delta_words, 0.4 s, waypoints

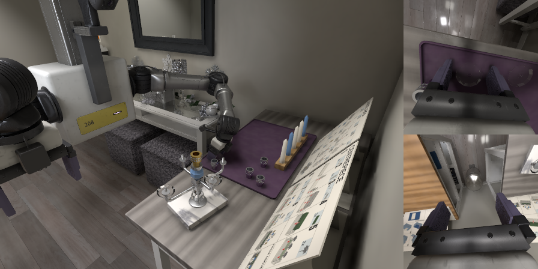R -282 261 297, 0 100 0, 62 0 79, 94. L 52 570 847, -28 94 20, 60 0 80, 70. Base. Camera 593, -1 48 88, 100 2 0

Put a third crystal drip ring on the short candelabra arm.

R right 0 L tipaway 0 close 22
